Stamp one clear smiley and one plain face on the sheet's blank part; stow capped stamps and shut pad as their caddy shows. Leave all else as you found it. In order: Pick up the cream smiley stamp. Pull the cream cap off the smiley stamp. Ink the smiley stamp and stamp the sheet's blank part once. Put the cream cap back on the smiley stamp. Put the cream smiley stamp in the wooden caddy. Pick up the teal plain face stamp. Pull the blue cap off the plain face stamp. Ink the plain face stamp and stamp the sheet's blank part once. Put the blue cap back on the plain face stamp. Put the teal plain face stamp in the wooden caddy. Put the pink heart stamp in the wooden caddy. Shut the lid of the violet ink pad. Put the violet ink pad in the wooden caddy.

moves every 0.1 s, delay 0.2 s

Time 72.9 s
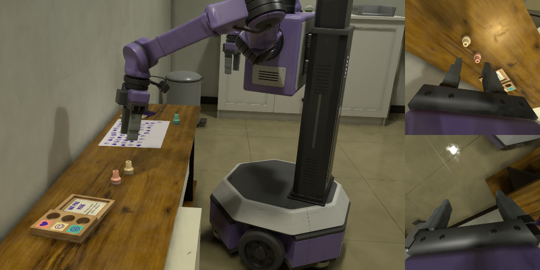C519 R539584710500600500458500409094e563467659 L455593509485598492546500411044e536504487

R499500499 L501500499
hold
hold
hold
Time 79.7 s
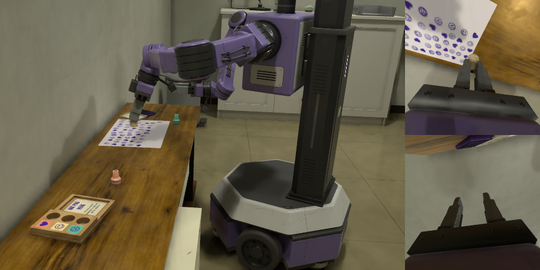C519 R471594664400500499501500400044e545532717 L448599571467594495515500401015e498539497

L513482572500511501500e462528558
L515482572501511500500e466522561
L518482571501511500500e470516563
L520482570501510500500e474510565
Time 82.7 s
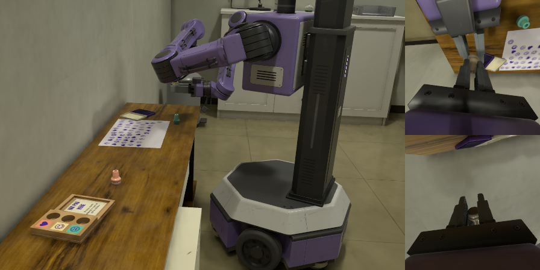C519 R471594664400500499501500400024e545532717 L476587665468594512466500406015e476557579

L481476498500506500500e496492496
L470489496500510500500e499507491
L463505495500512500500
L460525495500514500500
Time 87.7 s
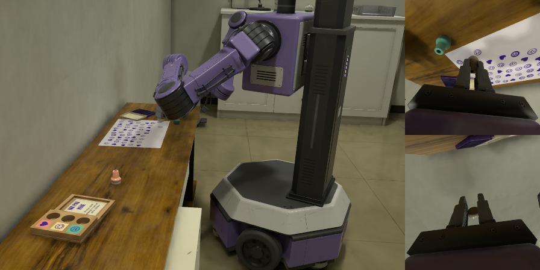C519 R471594664400500499501500400024e545532717 L466611624474594521438500422015e485571527

L513446553500488501500e476478571
L513447553500487501500e479469571
L513448554500487501500e484462570
L513452554501488500500e490458568
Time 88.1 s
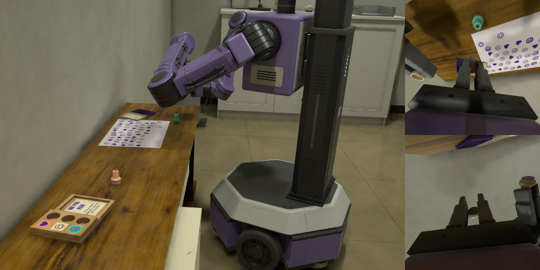C519 R471594664400500499501500400024e545532717 L469594640471594517449500414015e477568548

L514466553501489500500e499467563
L513483549501491500500e506478555
L510502537501493500500e510495539
L506515524501495500500e510506523
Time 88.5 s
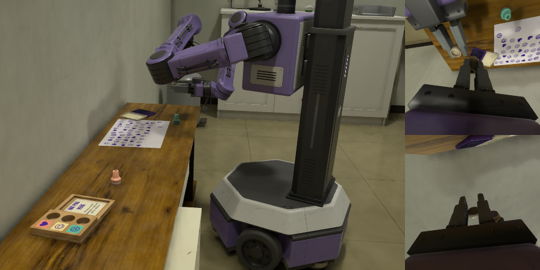C519 R471594664400500499501500400024e545532717 L473580657469594513461500408015e473556570

L503517511e507510510
hold
hold
hold
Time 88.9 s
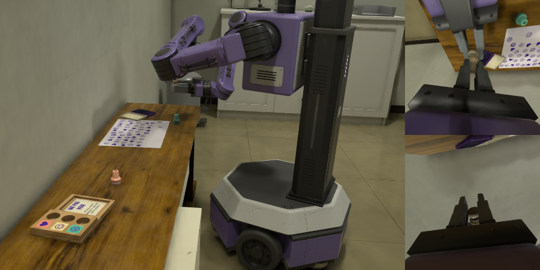C519 R471594664400500499501500400024e545531717 L475584665468594512466500406015e476555580

hold
L500501500
L500503500
L500506499
L500510499
L500512499
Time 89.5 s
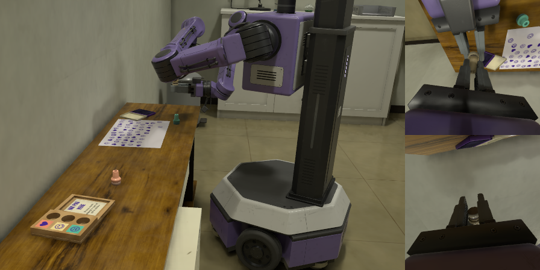C519 R471594664400500499501500400024e545531717 L476585665468594512466500406015e476556580

L500513500
L500511500
L499509500499500500500e503507500
hold
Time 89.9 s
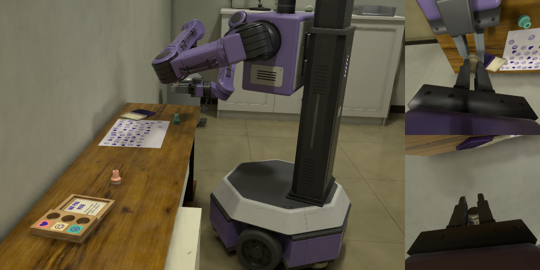C519 R471595664400500499501500400024e545532717 L476587665468594512466501406015e477558579

hold
hold
L500507499
L500504499
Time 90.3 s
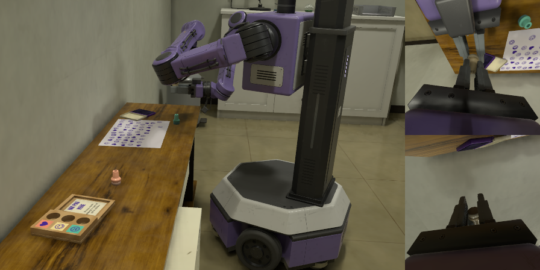C519 R471595664400501499501500400024e545532717 L476588665468594512466500406015e477558579

L500500499
R500496500500500501520 L500498499
R500497500 L500498500
hold
hold
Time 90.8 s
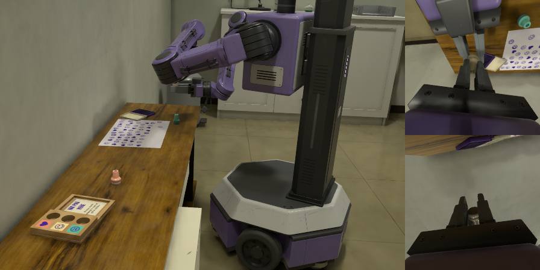C519 R471594664400500499501500400035e545532717 L476587665468594512466500406015e477558579

L499494497500499500500
L498485492500498500500e495491496
L495481478500496500500e490488484
L489485460500493500500e486489466
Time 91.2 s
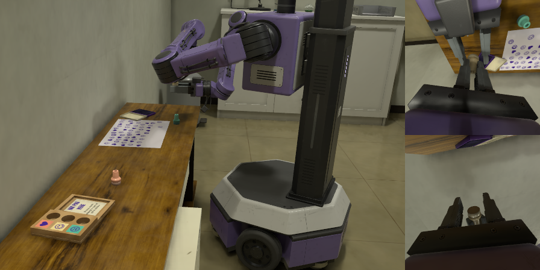C519 R471594664400500499501500400044e545531717 L476587665468594511466500406015e476557579

L482494443500491500500e485493449
L476502433500490500500e488499437
L473507428499489499500e493501432
L471508427499489499500e499503430
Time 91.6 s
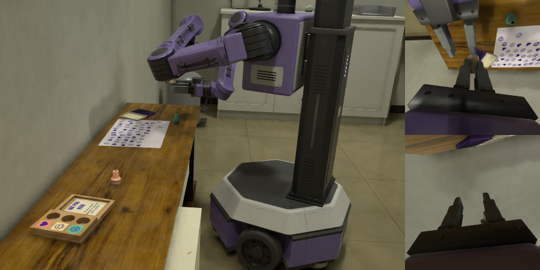C519 R471594664400500499501500400044e545532717 L473582655467594510472500404015e473554571

L470509427499488500500e505503430
L470509427499488500500e510501429
L471510426499488500500e515498430
L472509426499489500500e520496430
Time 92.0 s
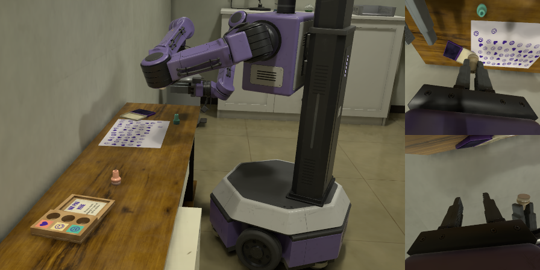C519 R471594664400500499501500400044e545532717 L464584632467594506483501401015e472555549

L473509425499489500500e525492431
L474509425499489500500e529483433
L475509425499488500500e532473435
L476509425499488500500
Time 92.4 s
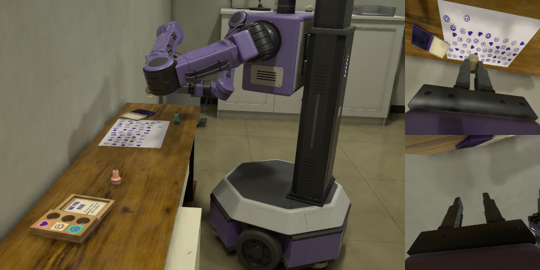C519 R471594664400500499501500400044e545532717 L455587609466594502496501400015e477555526

L478508425500489500500
L480508425500489500500
L481508425500489500500
L482508425500489500500
